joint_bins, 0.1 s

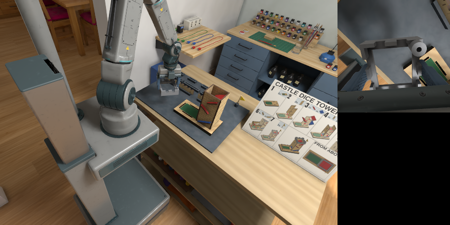R joints -35 21 -24 134 18 28 -64, 402 77 137, 0 -1 -100, 87 -50 0, 95. Torso joints 560. Base. Camera -187 -489 754, 52 48 -71, 73 -67 9

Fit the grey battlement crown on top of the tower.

124 124 118 126 127 135 151 195 128 128 128 128
